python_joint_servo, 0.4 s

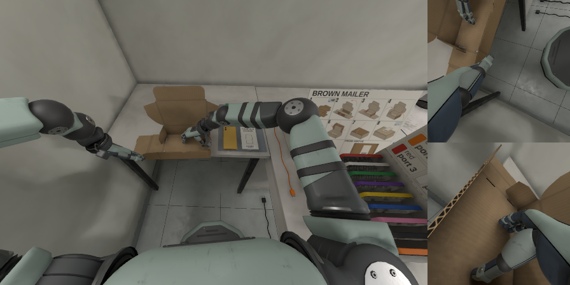R joints 102 8 53 77 18 -15 -80, 540 62 763, 2 2 -100, 30 95 3, 81, tips 13 -10 102, 18 89 104, 3 90 105, -10 90 102. L joints 157 41 15 121 45 -32 -56, 356 294 877, -54 19 -82, -71 43 56, 25, tips 47 -87 62, 22 -121 81, 4 -129 85, -15 -122 82. Torso joints 616. Base. Head -5 54. Camera 122 -6 1339, 58 -5 -81, -8 -100 0
right.servo_j([1.772, 0.141, 0.932, 1.339, 0.308, -0.269, -1.396])
right.gripper.move(0.081)
right.move_thumb(0.013, -0.010, 0.102)
right.move_index(0.018, 0.089, 0.104)
right.move_middle(0.003, 0.090, 0.105)
right.move_ring(-0.010, 0.090, 0.102)
left.servo_j([2.734, 0.716, 0.263, 2.109, 0.786, -0.560, -0.978])
left.gripper.move(0.025)
left.move_thumb(0.047, -0.087, 0.062)
left.move_index(0.022, -0.121, 0.081)
left.move_middle(0.004, -0.129, 0.085)
left.move_ring(-0.015, -0.122, 0.082)
torso.move(0.616)
base.move(0.000, 0.000, 0.000)
head.move(-0.080, 0.948)

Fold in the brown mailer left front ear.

right.servo_j([1.753, 0.119, 0.919, 1.309, 0.323, -0.282, -1.393])
right.gripper.move(0.072)
right.move_thumb(0.013, -0.006, 0.103)
right.move_middle(0.001, 0.088, 0.106)
left.servo_j([2.628, 0.713, 0.265, 2.081, 0.738, -0.492, -0.979])
left.move_index(0.023, -0.121, 0.081)
